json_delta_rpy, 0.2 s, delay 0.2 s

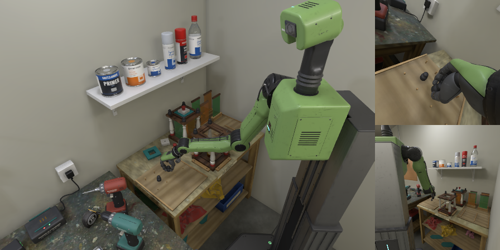R 568 -284 84, 0 0 -100, 95 -32 0, 18, tips 15 29 124, 24 60 125, 6 64 125, -10 38 59. Base. Camera 349 641 1067, 8 -81 -58, -100 -6 -5

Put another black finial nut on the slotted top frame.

{"arm": {"position": {"x": -22.8, "y": 34.3, "z": 28.2}, "rotation": {"roll": 0.9, "pitch": -1.4, "yaw": 3.2}, "grip": 0.03}}
